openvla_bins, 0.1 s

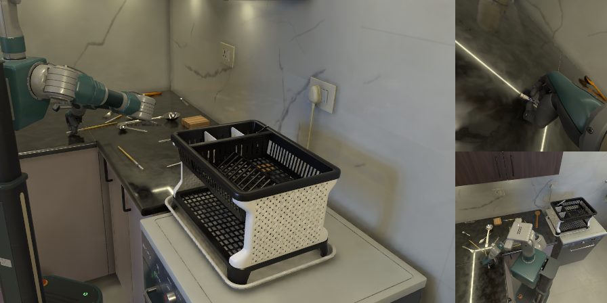R -718 -89 1986, -9 88 46, -59 -42 69, 6, tips 17 31 107, 18 60 108, 7 45 64, -10 41 57, -22 41 51. Base. Camera 761, 4 -91 -41

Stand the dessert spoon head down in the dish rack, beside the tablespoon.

128 128 128 128 128 128 17 128 128 128 128 128 128 128 128 129 128 128 130 128 128 130 128 128 128
